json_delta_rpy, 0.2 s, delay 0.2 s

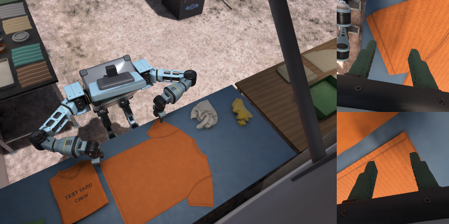R 460 -284 899, 0 0 -100, -94 34 0, 50. L 354 224 898, 1 0 -100, 100 4 1, 50. Base. Camera 1119 -246 2323, -46 33 -83, 51 86 6

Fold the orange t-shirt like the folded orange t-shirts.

{"right": {"position": {"x": -0.7, "y": 1.4, "z": -8.6}, "rotation": {"roll": 0.0, "pitch": 0.1, "yaw": 6.0}}, "left": {"position": {"x": -3.9, "y": -1.4, "z": -10.3}, "rotation": {"roll": 0.1, "pitch": 0.0, "yaw": -0.5}}}
